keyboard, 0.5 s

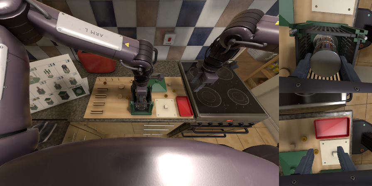R 299 405 307, 0 100 -1, 0 -1 -100, 48. L 10 464 283, 0 100 0, -1 0 -100, 57. Base. Head 0 57. Camera 628, 0 84 54, 100 0 0

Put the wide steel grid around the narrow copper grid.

L> f9 w1 x7
